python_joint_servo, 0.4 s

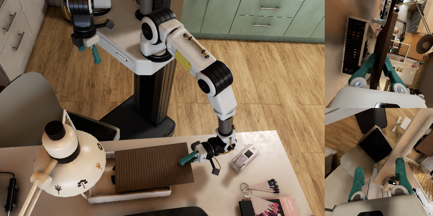R joints -44 1 3 125 0 54 47, 273 54 358, 0 0 -100, 0 100 0, 72. L joints 80 87 -11 78 -100 -97 -80, 245 503 109, 93 -35 -12, 9 -8 99, 6. Torso joints 730. Camera 634 644 984, -48 -33 -81, -67 74 9
right.servo_j([-0.771, 0.022, 0.055, 2.183, -0.001, 0.937, 0.826])
right.gripper.move(0.072)
left.servo_j([1.397, 1.514, -0.186, 1.362, -1.749, -1.685, -1.391])
left.gripper.move(0.006)
torso.move(0.730)

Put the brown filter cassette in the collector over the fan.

left.servo_j([1.403, 1.557, -0.177, 1.329, -1.738, -1.683, -1.402])
left.gripper.move(0.000)
